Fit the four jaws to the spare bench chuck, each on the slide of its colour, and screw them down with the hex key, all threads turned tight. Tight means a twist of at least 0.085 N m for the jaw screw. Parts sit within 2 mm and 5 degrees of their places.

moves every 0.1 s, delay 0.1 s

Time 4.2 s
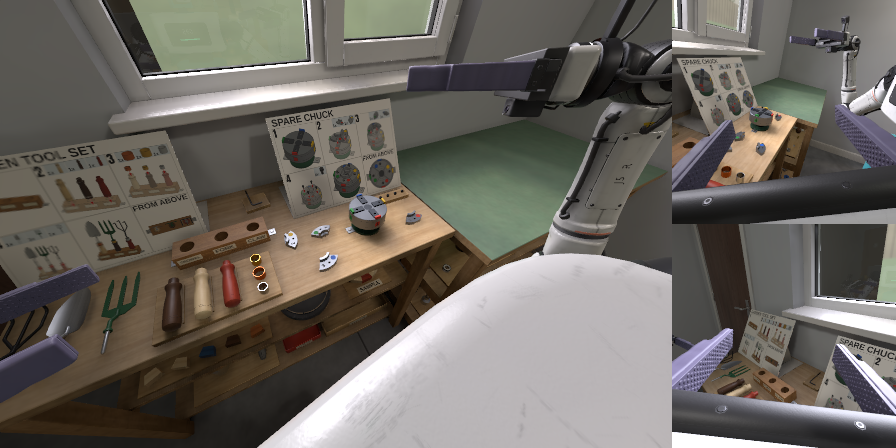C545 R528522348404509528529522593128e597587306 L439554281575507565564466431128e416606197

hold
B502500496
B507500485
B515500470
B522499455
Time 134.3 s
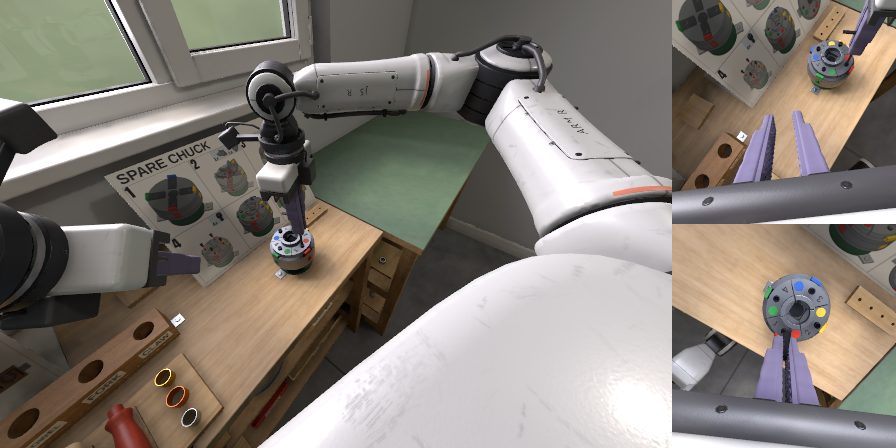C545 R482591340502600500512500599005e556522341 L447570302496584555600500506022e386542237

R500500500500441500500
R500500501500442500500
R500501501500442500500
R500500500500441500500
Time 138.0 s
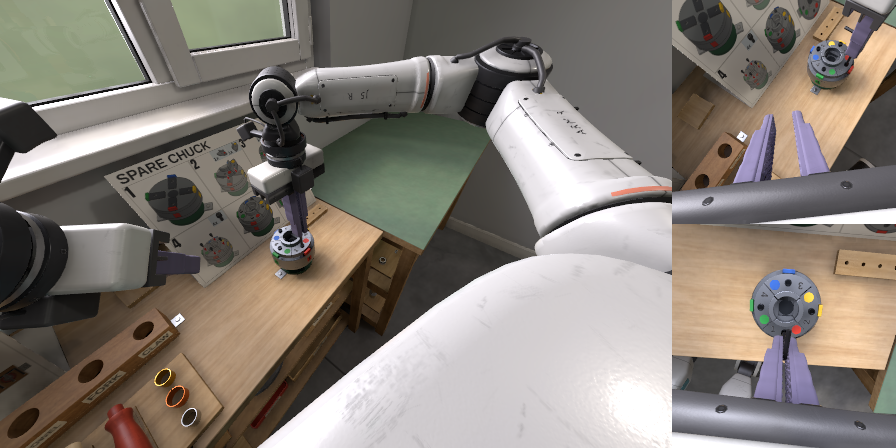C545 R482593340501600498574500567005e556522341 L447569302496584555600500506022e386542237

R499502500500556500500
R499502500500556499500
R499502500500557500500e500493498
R500502500500557500500
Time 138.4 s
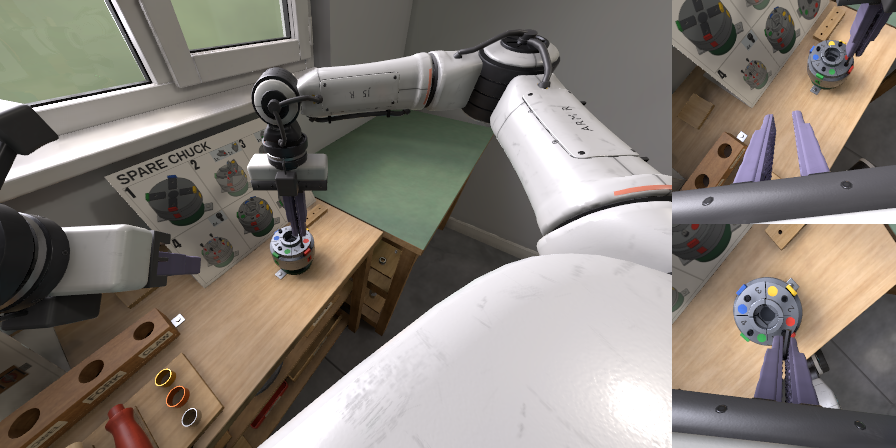C545 R482593340500600498599500488005e557521340 L447570302496584555600500506022e386542237

R500502500500557500500
R499502500500553500500
R499502500500534500500
hold
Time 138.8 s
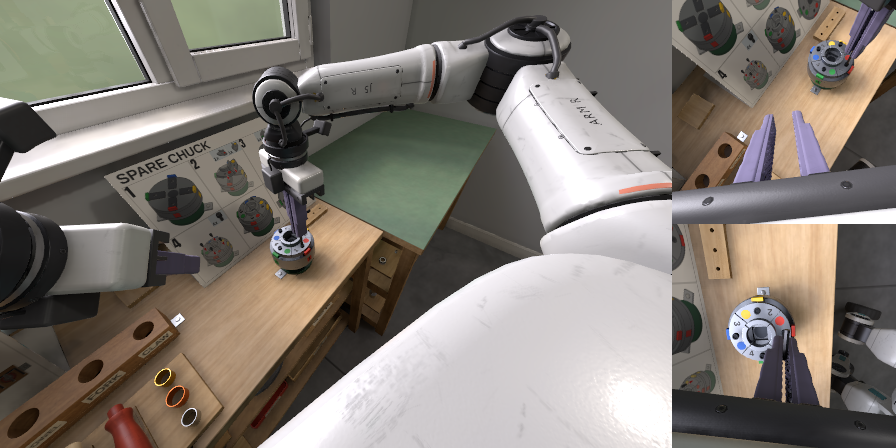C545 R482593340499600499558500419005e557518340 L446569302496584555600500506022e386542237

R500502500500503501500
hold
hold
R500501500500492500500
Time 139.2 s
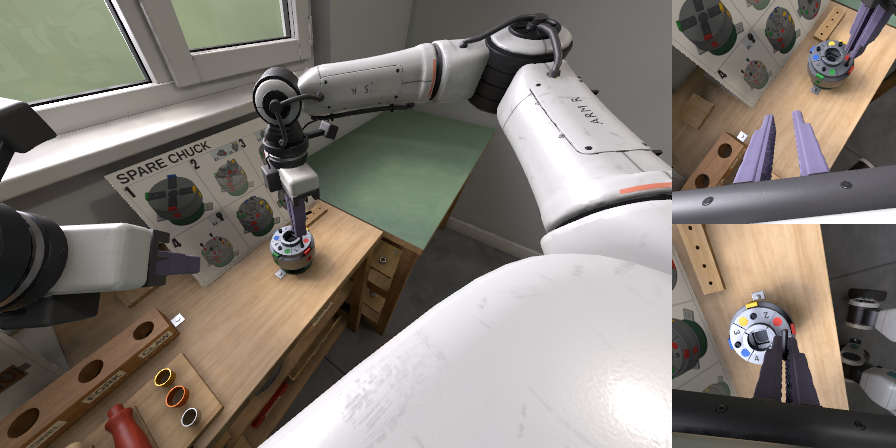C545 R482593340499600499549500413005e557517340 L447569302496584555600500506022e386542237

R500500500500485500500
R500497501500489501500
R500493501500492501500
R500491501501476500500e500495499
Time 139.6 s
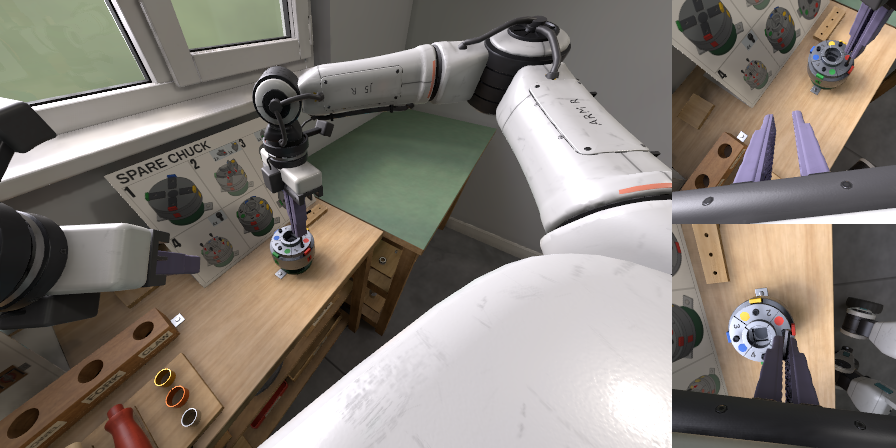C545 R482593340498600499561500421005e558518340 L447569302496584555600500506022e386542237

R499493501502456500500e499499500
R499495502501446500500e500503501
R500496503501444500500e500504501
R499497504501444501500e500504501
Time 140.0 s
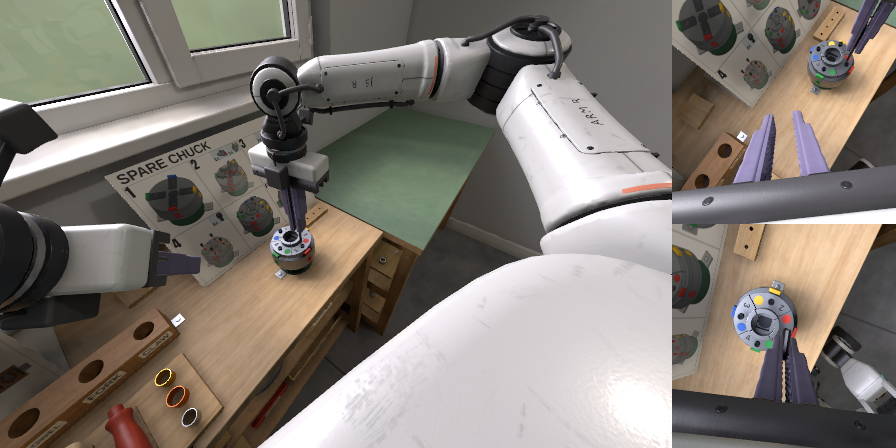C545 R481590340499600499594501466005e557518340 L447570302496584555600500506022e386542237

R499497504501444501500
R499497504501444500500
R499497504501444500500
R499498505501444500500
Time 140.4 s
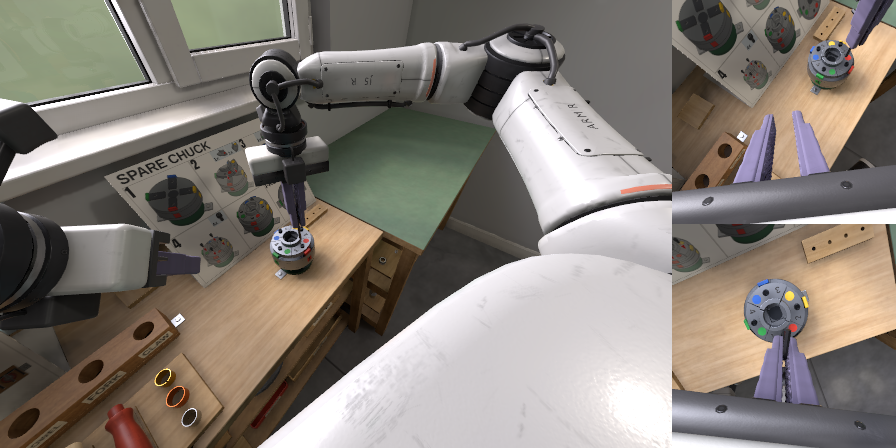C545 R481588342499600499588501548005e557520340 L447570302496584555600500506022e386542237

R499498505501444501500
R499498504501444501500e500501500
R499498505501445500500
R498498505501444500500
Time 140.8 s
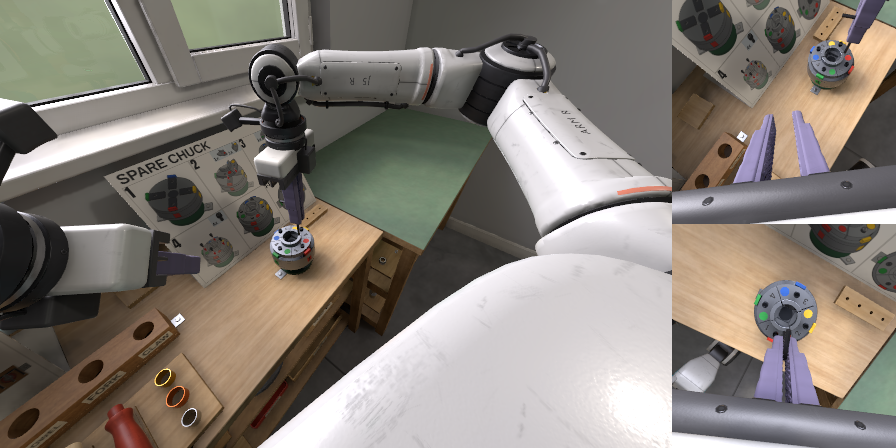C545 R481587344498600500522501598005e557522341 L446569302496584555600500506022e386542237

R498499505501444500500
R499499505502444500500
R499498506502444500500
R499498506501444500500e499500500
